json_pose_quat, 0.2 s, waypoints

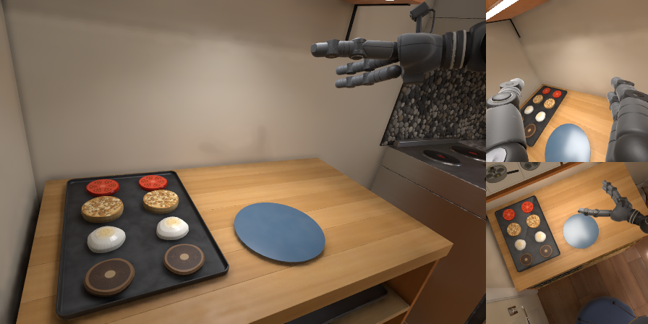R 668 -384 1252, 94 20 -29, 12 -95 -28, 152, tips 0 -92 177, 15 90 178, -15 90 178. Base. Camera 403 183 1282, 58 -71 -41, -72 -67 14
{"arm": {"position": [0.668, -0.384, 1.252], "rotation": [0.149, -0.801, 0.033, -0.578], "gripper": 0.152, "thumb": [0.000, -0.092, 0.177], "index": [0.015, 0.090, 0.178], "middle": [-0.015, 0.090, 0.178]}, "base": [0.000, 0.000, 0.000]}

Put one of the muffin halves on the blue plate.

{"arm": {"position": [0.675, -0.381, 1.249], "rotation": [0.149, -0.803, 0.032, -0.576]}}
